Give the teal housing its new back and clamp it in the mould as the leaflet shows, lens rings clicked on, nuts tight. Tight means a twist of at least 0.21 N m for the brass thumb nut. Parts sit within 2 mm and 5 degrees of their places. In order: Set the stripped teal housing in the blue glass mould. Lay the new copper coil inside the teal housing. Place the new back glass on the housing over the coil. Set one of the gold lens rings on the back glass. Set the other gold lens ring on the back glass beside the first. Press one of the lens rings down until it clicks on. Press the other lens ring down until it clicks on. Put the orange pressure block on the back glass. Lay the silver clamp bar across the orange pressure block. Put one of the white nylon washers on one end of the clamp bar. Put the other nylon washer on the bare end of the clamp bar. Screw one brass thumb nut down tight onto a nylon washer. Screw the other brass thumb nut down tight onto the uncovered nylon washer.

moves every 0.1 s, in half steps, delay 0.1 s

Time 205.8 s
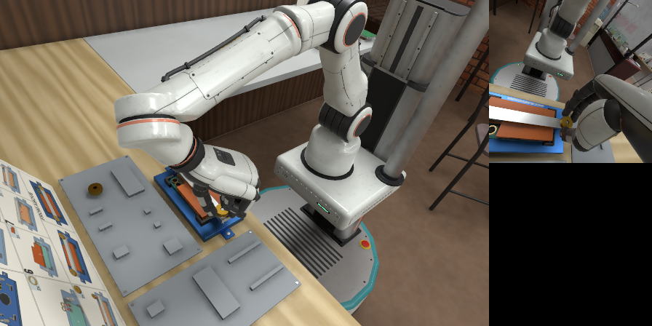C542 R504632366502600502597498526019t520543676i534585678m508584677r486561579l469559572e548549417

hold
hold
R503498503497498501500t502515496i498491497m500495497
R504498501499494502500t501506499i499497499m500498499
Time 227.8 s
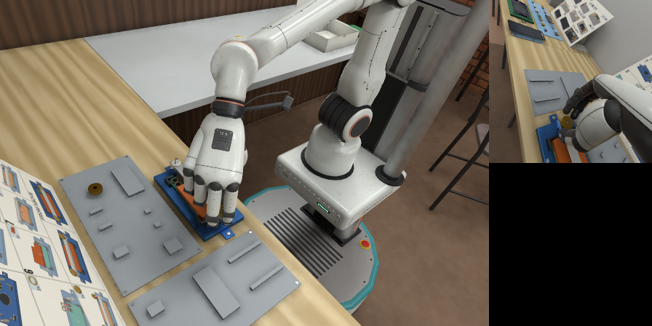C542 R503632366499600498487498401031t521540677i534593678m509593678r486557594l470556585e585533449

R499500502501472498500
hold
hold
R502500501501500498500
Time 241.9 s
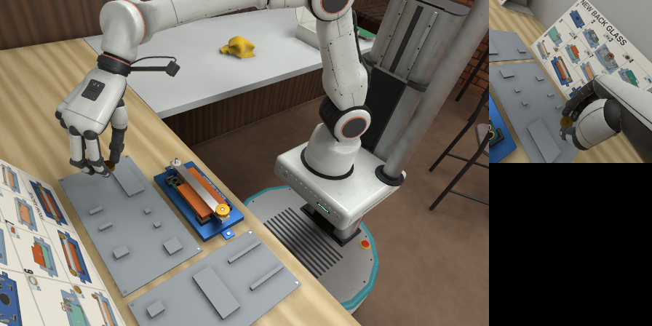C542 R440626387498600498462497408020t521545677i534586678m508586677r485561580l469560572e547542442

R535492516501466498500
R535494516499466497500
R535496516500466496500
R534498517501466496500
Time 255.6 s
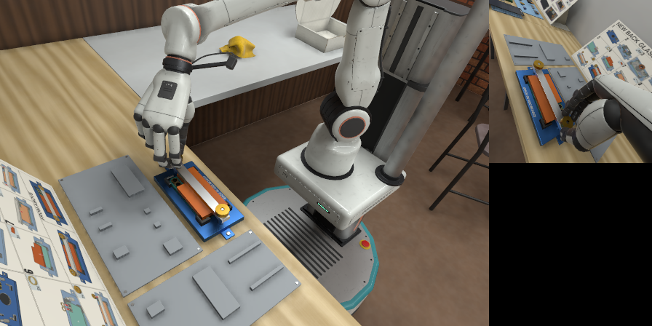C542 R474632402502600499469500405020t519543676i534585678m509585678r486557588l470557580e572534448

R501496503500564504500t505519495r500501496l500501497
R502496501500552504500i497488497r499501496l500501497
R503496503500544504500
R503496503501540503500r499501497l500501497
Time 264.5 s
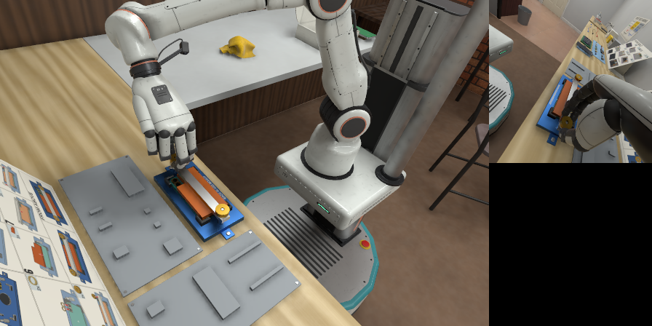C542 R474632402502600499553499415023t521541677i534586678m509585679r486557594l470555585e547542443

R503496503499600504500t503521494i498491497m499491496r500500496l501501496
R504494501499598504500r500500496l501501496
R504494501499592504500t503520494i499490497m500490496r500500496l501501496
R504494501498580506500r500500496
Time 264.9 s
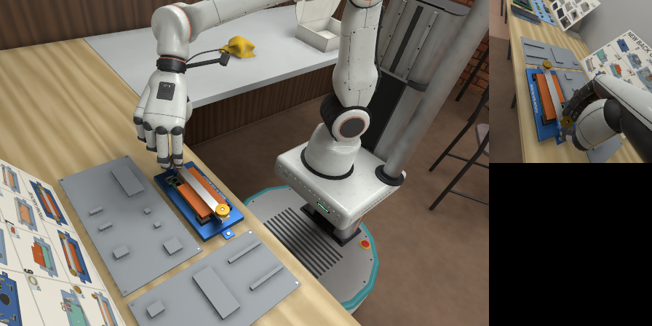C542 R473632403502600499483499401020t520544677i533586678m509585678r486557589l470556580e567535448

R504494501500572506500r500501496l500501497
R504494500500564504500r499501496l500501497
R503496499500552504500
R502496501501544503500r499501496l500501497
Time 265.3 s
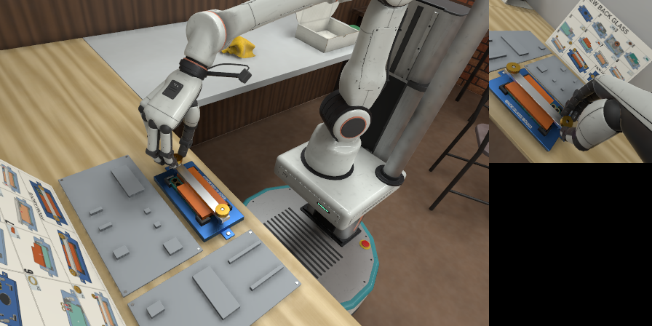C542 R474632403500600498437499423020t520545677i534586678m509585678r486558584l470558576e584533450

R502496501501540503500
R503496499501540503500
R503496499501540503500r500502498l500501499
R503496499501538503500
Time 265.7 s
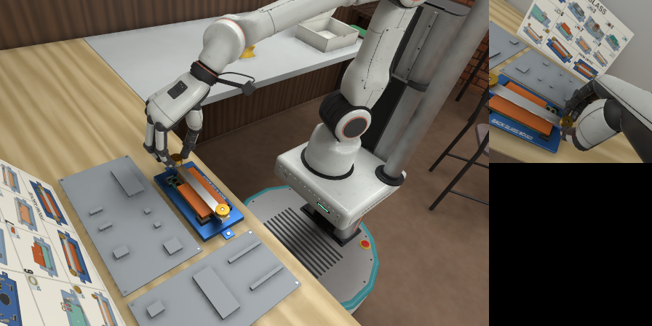C542 R474632403500600499416499445020t520545677i534586678m509585678r486558581l469559573e592533452

R503496499502536501500
R503496499502536501500
R503496499502536501500
R503496499502536501500
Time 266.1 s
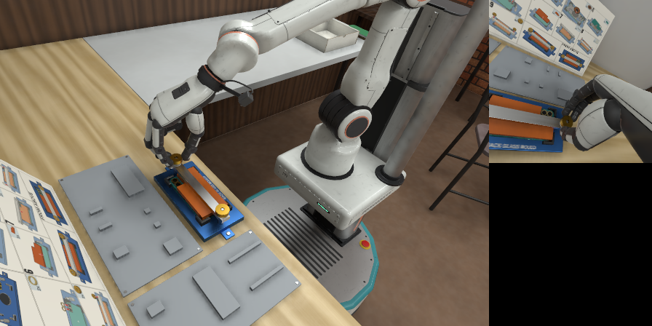C542 R474632403499600499405499468020t520545676i534586678m509585678r486560580l469559573e595534453

R502496501502538501500
R503496499502542501500
R503496499502546501500
R501496498502550501500
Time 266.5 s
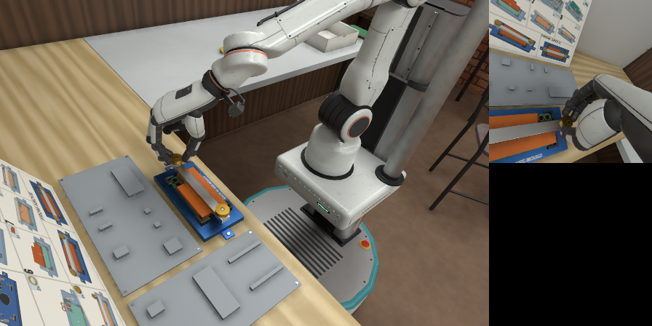C542 R474632403499600499400499496019t521545676i534586678m509585678r486560580l469559573e594534454

R501496498502552501500
R501496498502568501500
R501496498503586499500
R501496498503596499500
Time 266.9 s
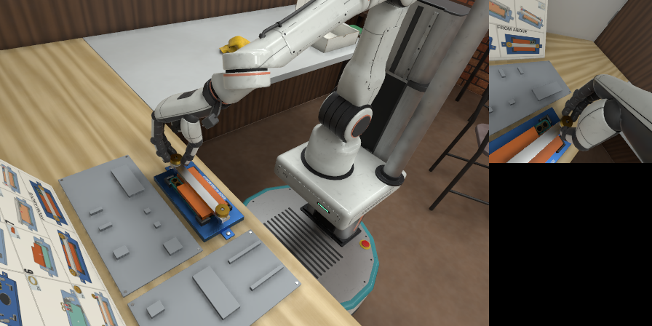C542 R474632403498600499408498538020t521545676i535586678m509585678r486560580l469560573e587533451

R503496499503602499500
R503494499503606499500
R501494498501606496500
R501496498501608496500
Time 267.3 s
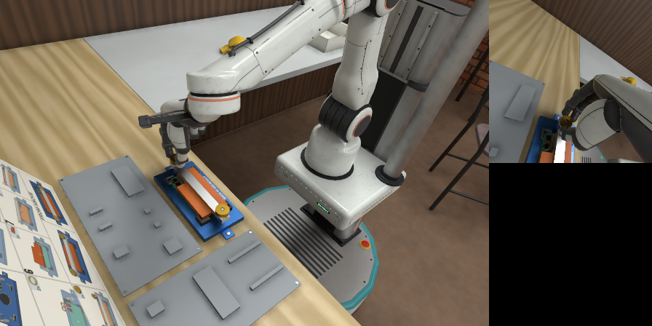C542 R475632403498600501468498595020t522545677i535587678m509585678r486560580l469559573e570536437

R502496501501608498500
R502496501499610497500
R502496501499610497500
R501496503499610497500
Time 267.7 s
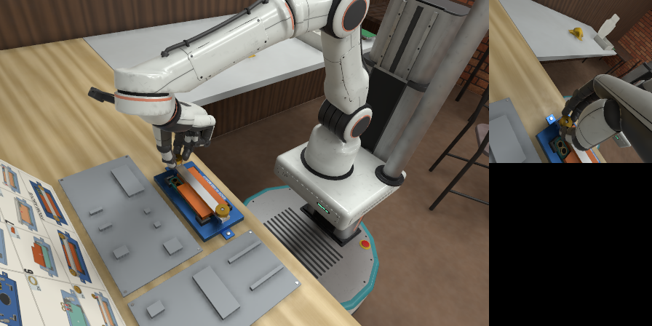C542 R475632402500600501547499588019t522544677i535586678m509584678r486560580l469559573e550544425

R499496502498610499500
R499496502498598499500
R501496503496580499500
R501496503496552499500
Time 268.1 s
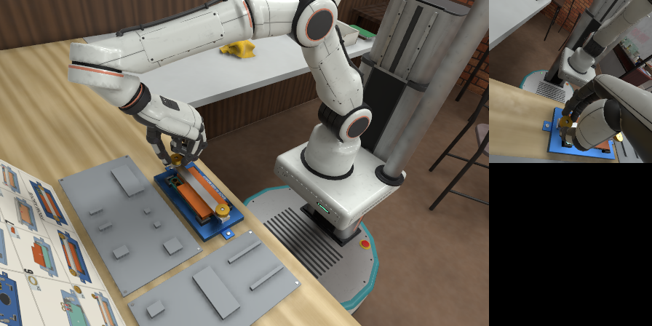C542 R474632402501600501595499531019t521544677i534586678m509584678r486560580l469559573e537551427

R501496503498522499500
hold
hold
Rt503515496i498493497m499494497r500501500
R504496501500494500500t501505499i499497499m500498499
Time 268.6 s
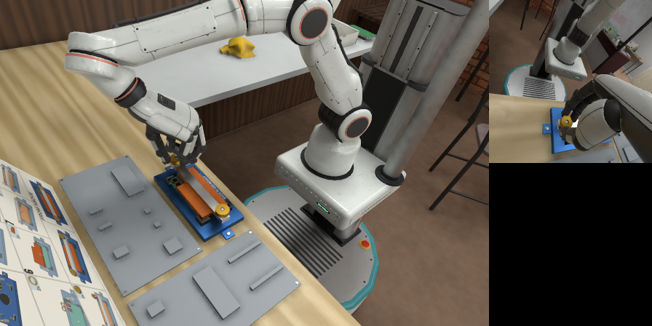C542 R474632402502600500599498515019t521544677i534585678m509584678r486560580l469559573e535552430

R504496501500474500500t500499500i500501500m500501500r500499500
R504496501500450500500t500499500i500501500r500499500
R504496501499424502500t500499500i500502500m500502500
R504498501500402500500t499499500i500503500m500503500
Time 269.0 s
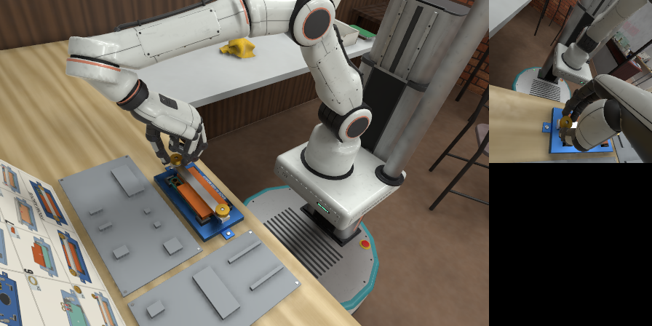C542 R474632402502600500594498534023t521541677i534587678m509585678r486559580l469559573e536551428

R504496500502392501500t499497499i500505500m500507500r500500502l500499502
R504496500502390501500r500497504l500500504
R504496501502388501500t500499500r500498508l501497507
R501498503501390503500t501502500r500499506l501499504
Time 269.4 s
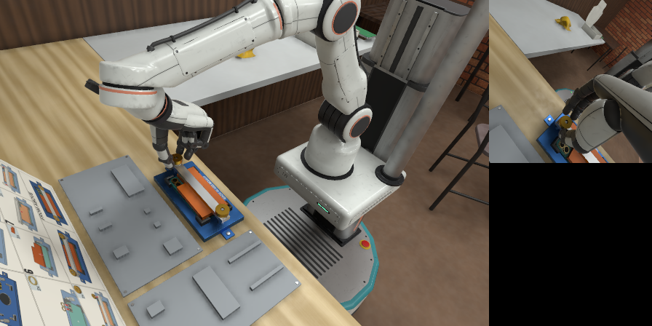C542 R475632402501600500544499590031t521539676i534592678m509591678r486559582l468559575e548545425

R500498500501392503500r500500504l501497505
R500496500501390503500r500500503l501498504
R499496502501394503500t500501500r500500503l501498504
R501496503499396502500r500500503
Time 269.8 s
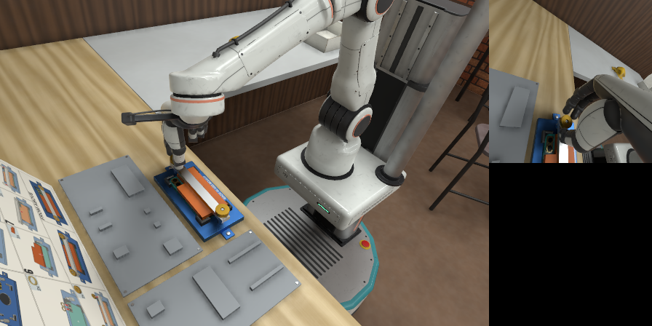C542 R474632403501600501464499593031t521540676i534592678m509592678r486557589l469556581e567536435

R502498501497398501500i499500500r500500503l500500502
R502498501497402503500r500500503
R501496503497416503500
R501496503497436503500
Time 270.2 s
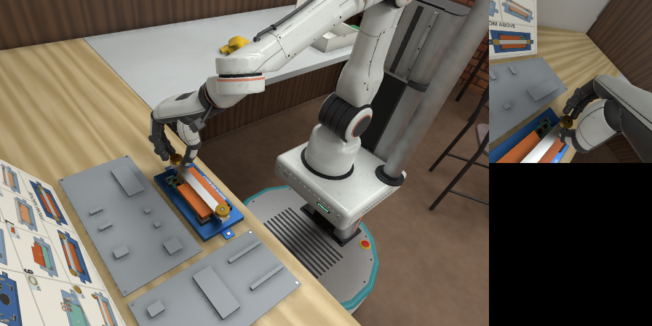C542 R474632403500600502409500541030t521541676i533592678m509592678r486557593l470555584e585533449

R499498502497446503500
R500498500497450503500
R499496502497452501500
R499498502497460501500
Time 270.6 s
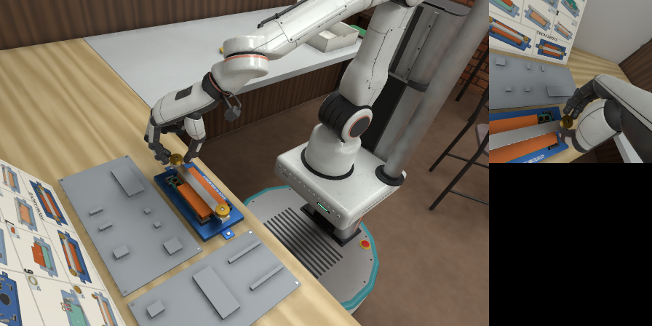C542 R474632403499600501400499498030t521541676i533592678m509592678r486557594l470555585e593533454

R499498502497464501500
R499498502497464501500
R499498502497464501500
R497498501497466501500
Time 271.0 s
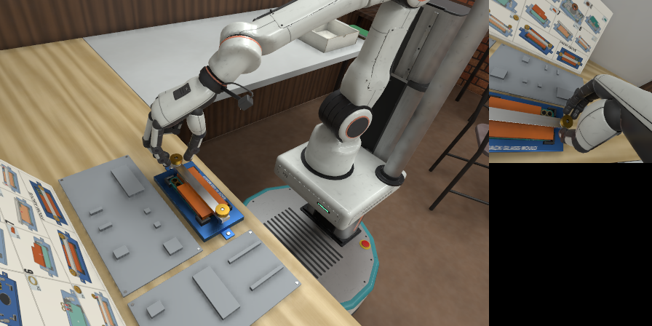C542 R474632403499600501404499472030t521541676i533592678m509592678r486557594l469555585e595534454

R497498501496466499500
R500498500496462499500
R500498500497460501500
R500498500498460499500
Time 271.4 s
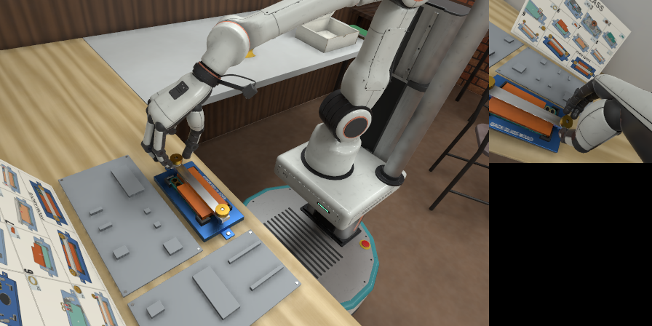C542 R474632403499600500415499447030t521541676i533592678m509592678r486557594l470555585e593533452

R497498501498460499500
R497498501498458499500
R498498499498448499500
R498500499499438497500
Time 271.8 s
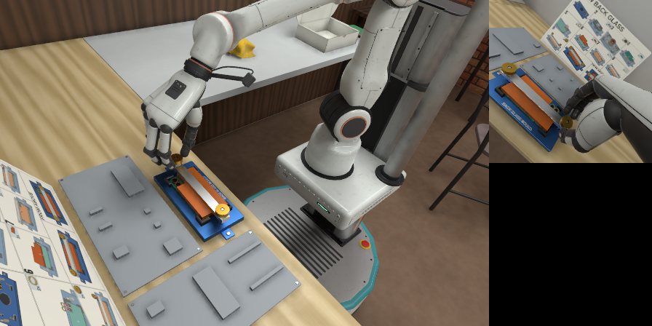C542 R474631403498600500439499421030t521541676i533592678m509592678r486557594l470555585e586533450

R500500500499434497500
R500500500497424497500
R498500499499412497500
R498502499500406496500
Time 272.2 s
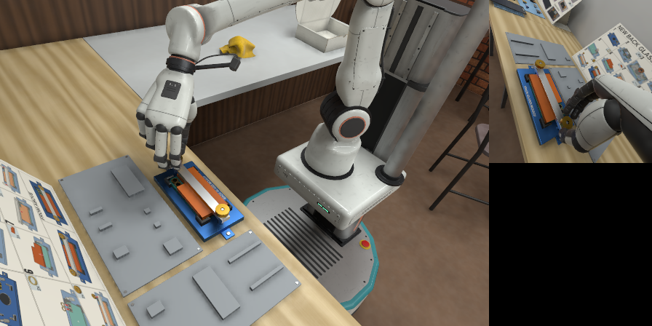C542 R474631402498600499486498401030t521541676i533592678m509592678r486557594l470555585e571534448

R500502500500400496500
R500502500500406496500
R498500499502422494500
R499500497504448495500
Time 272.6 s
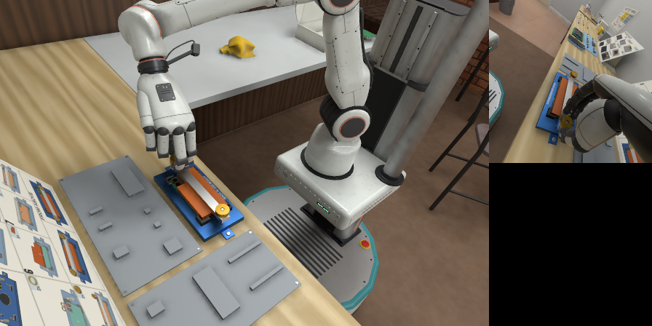C542 R474631402499600497555498416030t521541677i533592678m509592678r486557594l470555585e550541445

R501500498501476496500
R502500501
hold
hold
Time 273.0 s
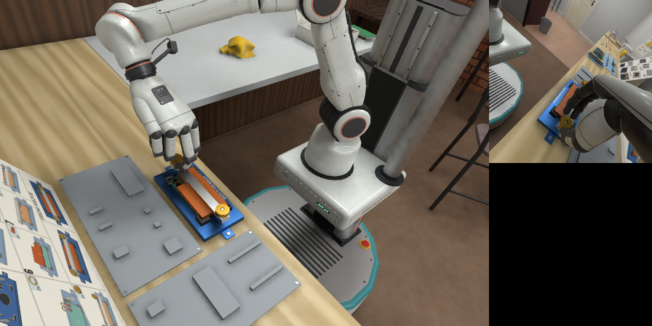C542 R474631402501600498573498432030t521541677i533592678m509592678r486557594l470555585e544544442

hold
Rt500502500i500498500m500497500
R502498501502502501500t500505500i500495500m500495500
R502498501502504501500m500495500
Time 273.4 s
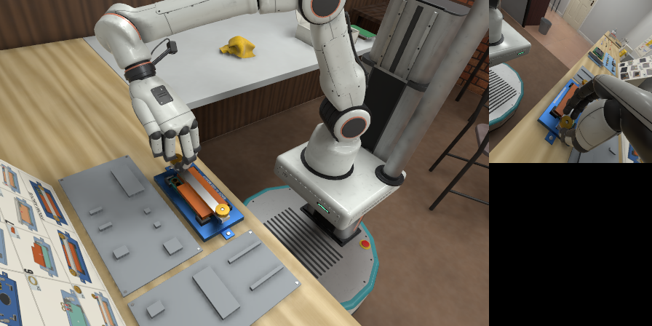C542 R474632402501600498573498432028t521541677i533591678m509591678r486557594l470555585e543544442

R502498501500508500500t500499500i500495500m500494500
R502500501500524500500i500495500m500495500
R502500501500546500500i501500500m500494500
R501498503499572502500t501509498i500498499m500498498r500500499l501501499
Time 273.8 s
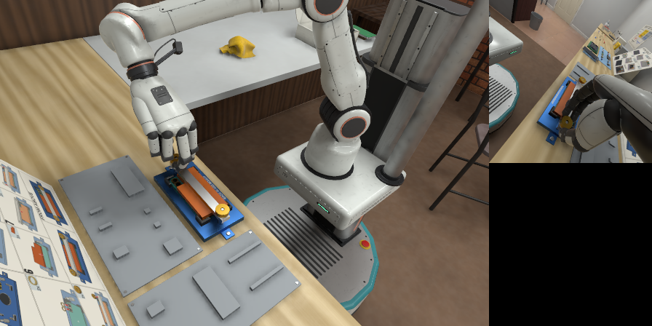C542 R474632402502600499563498422023t521541677i534586679m509585679r486557594l470555585e545543442

R501498503499592502500t502517496i499495498m500496497r500500496l501501497
R503496503499600504500t503522494i498491497m500493496l501501496
R506494502499598504500r500500496l501501496
R506494502499590504500i498491497r500500496l501501496
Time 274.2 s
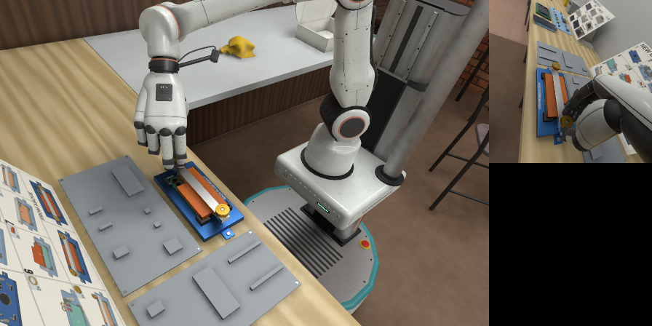C542 R473632402502600499510499400020t520544676i534587678m509585678r486557591l470556582e561537447

R504494501498580506500t504519495r499500496
R504494500500572506500i498490497m499492496r499501496l500500497
R504494500500562504500r500501496l500500497
R504496500500552504500
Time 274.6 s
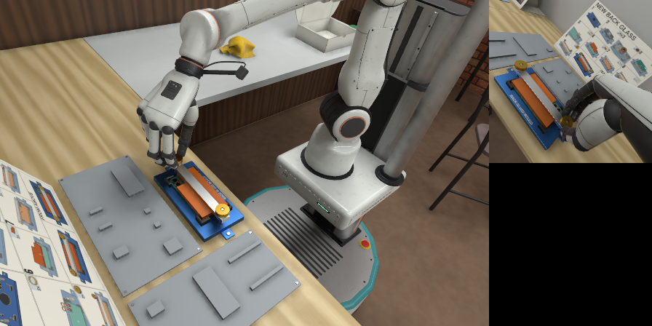C542 R473632403500600499445499416020t520544676i534587678m509585678r486557585l470557577e581533449

R503496499501544503500t505518495r500501496l500501497
R503496499501540503500
R502496501501540503500
R503496499501540503500m500492497r499502498l500501498
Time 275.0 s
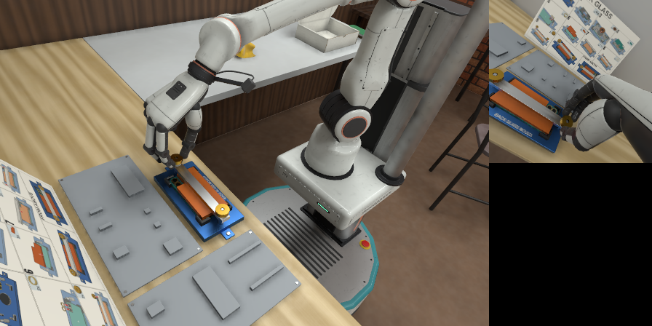C542 R474632403500600499421499439020t521545676i534587678m508585677r486558581l469558574e590533451

R503496499501538503500
R503496499501536503500
R503496499502536501500
R503496499502536501500
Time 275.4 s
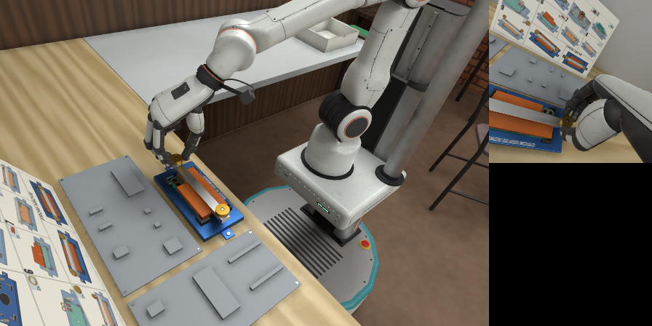C542 R474632403499600499407499464020t521545676i534587678m509585678r486560579l469559572e595534453

R501496498502536501500r500502500
R501496498502538501500
R503496499502542501500
R503496499502546501500
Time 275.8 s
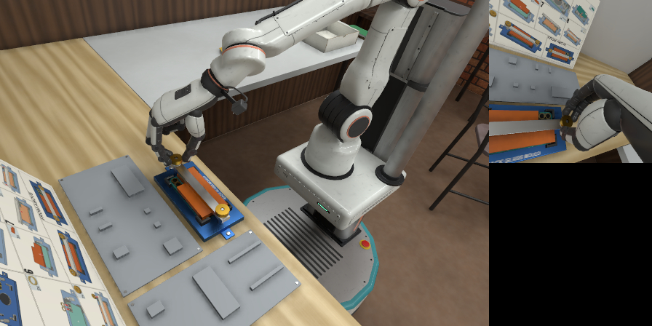C542 R474632403499600499401499488020t521545676i534587678m509585678r486561580l469559572e595534454

R501496498502550501500
R501496498502552501500
R501496498502566501500
R501496498502582501500
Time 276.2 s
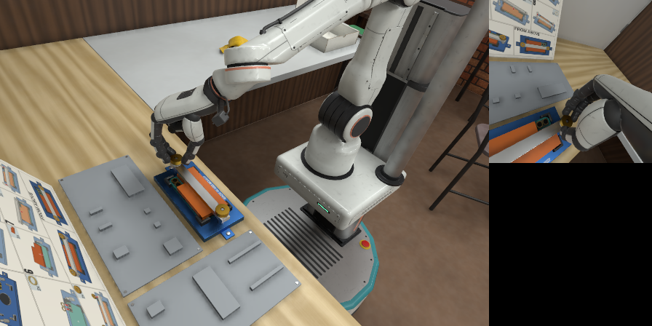C542 R474632403499600500403499525020t521545676i534588678m509585678r486561580l469559572e590533453

R501496498503594499500
R501496498503600499500
R501496498503606499500
R501496498501608498500
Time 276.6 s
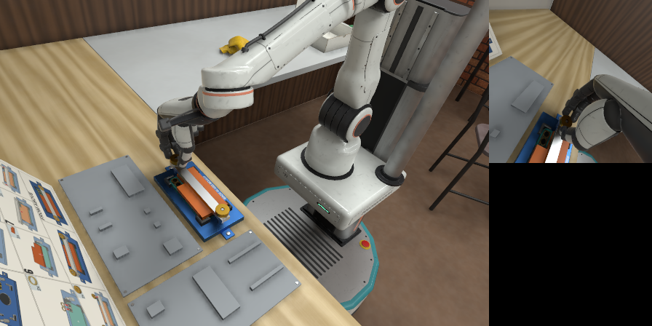C542 R475632403498600501448498585020t522545676i534588678m509584678r486561580l469559572e575534441

R500496500501608498500
R500496500501608496500
R500496500500610496500
R499496502499610497500t501518495i498488496m500495498
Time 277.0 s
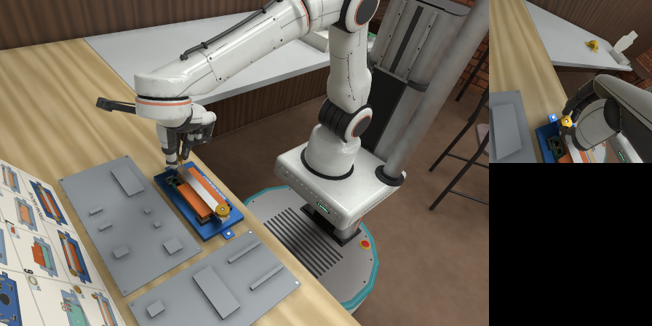C542 R475632402500600502527498596019t522545677i534588678m509583677r486561580l469559572e555542427

R501496503498610499500
R501496503498610499500
R499496502499600497500
R499496502499582497500
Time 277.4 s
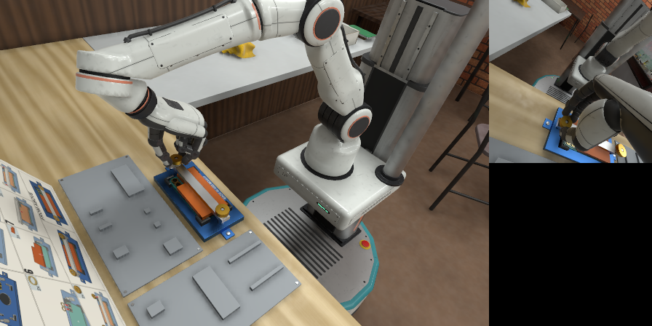C542 R474632402500600501583499555020t521544677i534586678m509583677r486561580l469559572e539550426

R501496503498556499500t504519495
R501496503498526499500
hold
hold
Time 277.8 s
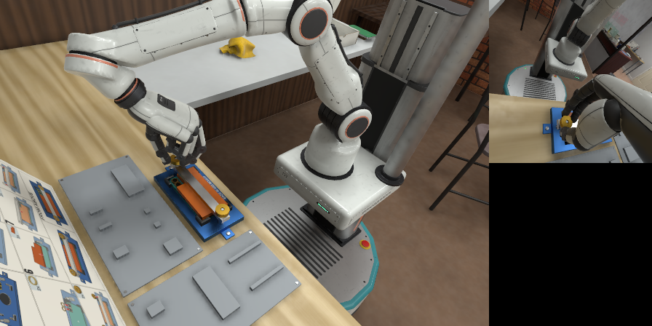C542 R474632402502600501599498515020t520544677i534586678m509583677r486561580l469559572e535552429

R503496503497498501500t502511497i499494498m500497498
R503496503497494501500t500501500i500499500m500499500
R503496503500474500500t500499500i500501500m500501500
R504496501500448500500t500499500i500502500m500502500
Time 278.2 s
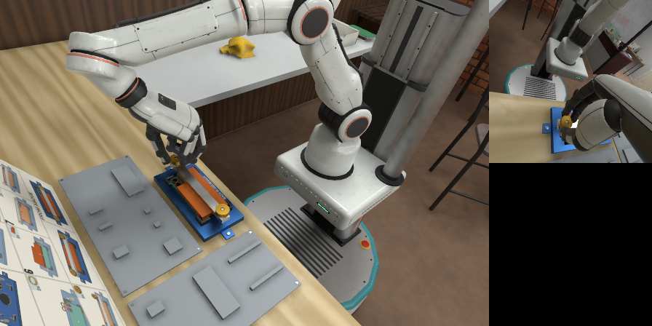C542 R474632402502600499598499519022t520542677i534587678m509584678r486561580l469559572e536551430

R504498501500418500500t500499500i500502500m500503500
R504498501502398501500t500498500i500503500m500503500
R504496500502390501500t500497499i500503500m500504500
R504496500502388501500t500497499m500502500
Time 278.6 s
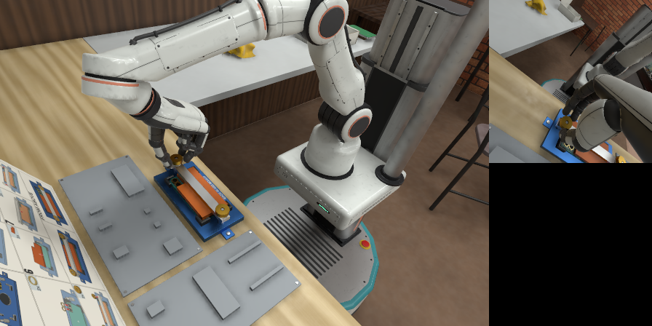C542 R474632402501600500567499574027t520540677i534590678m509587678r486561580l469559572e541549425

R502496501503386503500t501500500m500504500r500497504l501498505
R502498501501386503500t501502500r500498504l500498504
R502496501502390501500r500497509l501498508
R502496501501392503500r500499506
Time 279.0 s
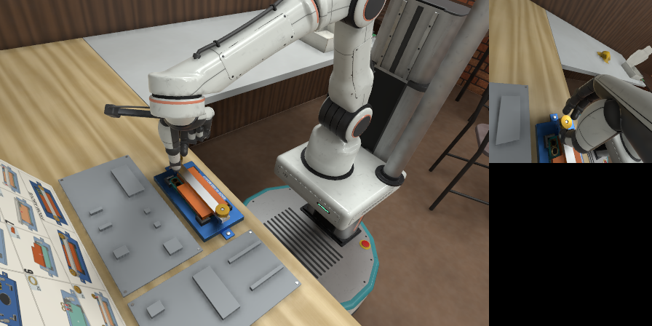C542 R475632403501600501487499599031t521539677i534591678m509592678r486559584l469557576e559540429

R500498500499396502500l501500503
R501498503499400502500t500501500r500500503l500500502
R501496503497404503500r500500503l500500502
R502496501497404503500r500500503
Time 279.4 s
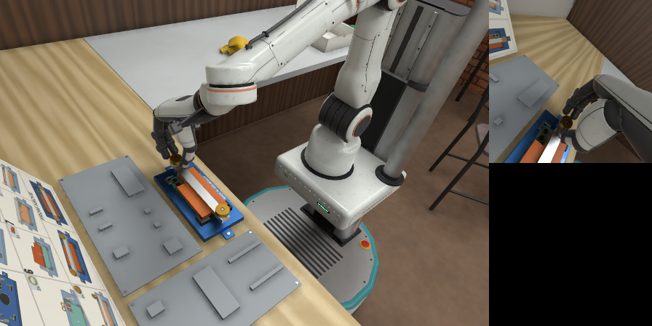C542 R474632403500600502422499562030t521540676i534591678m509592678r486558590l469556581e577534443

R499496502497412503500r500500503l501500502
R499498502497434503500r500499502
R501496503497452503500l501499502
R502498501497460501500
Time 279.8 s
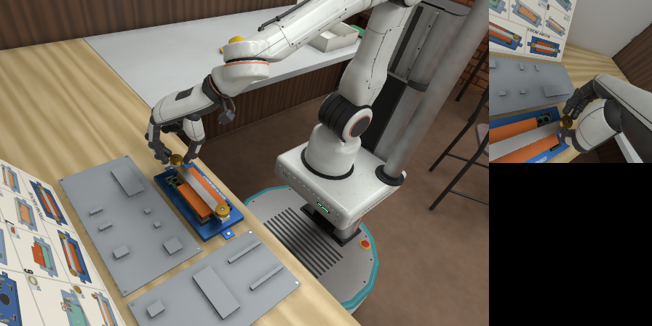C542 R474632403499600501400499508029t521541676i534591678m509592678r486557594l470556584e591533453

R500498500497460501500
R497498501496460500500
R499496502496462500500
R499496502497464501500
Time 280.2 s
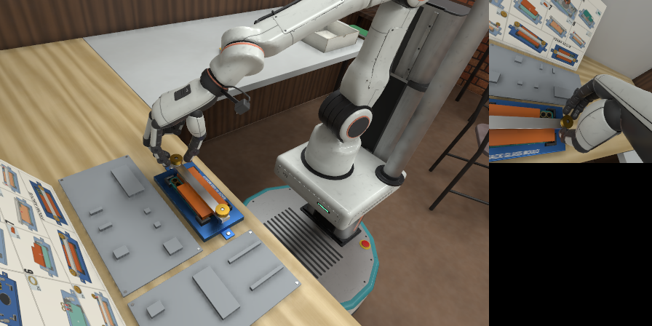C542 R474632403499600501402499481029t521541676i534591678m509592678r486557594l470555585e595534454

R499498502497466501500
R497498501497466501500
R497498501498464499500
R500498500498464499500
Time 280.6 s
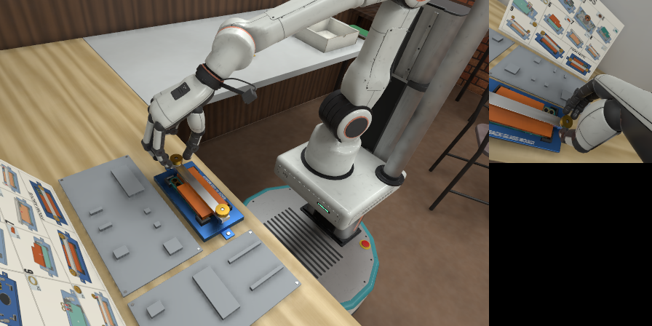C542 R474632403498600500411499455029t521541676i534591678m509592678r486557594l470555585e594534453

R498498499496462499500
R500498500496458499500
R498498499498454499500
R498498499498454499500
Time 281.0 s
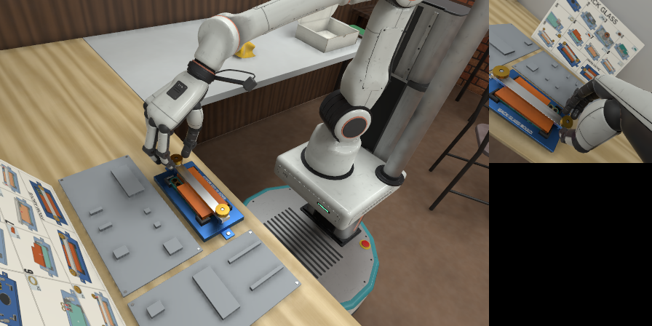C542 R474632403498600500431499428029t521541676i534591678m509592678r486557594l470555585e590533451

R498498499496454499500
R500500500497442497500
R500500500499430497500
R498500499499420497500
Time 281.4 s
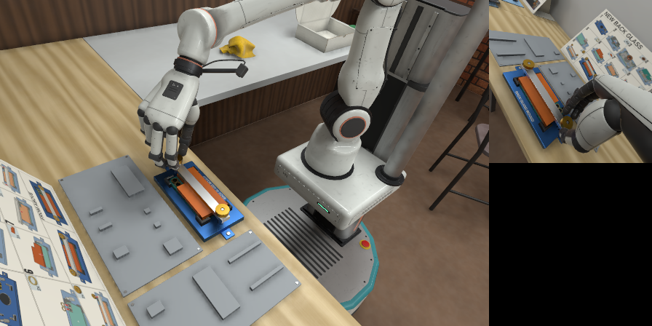C542 R474632402498600499466499406029t521541676i534591678m509592678r486557594l470555585e580533449

R498500499499412497500
R498500499500404496500
R498500499500412496500
R498500499500426494500
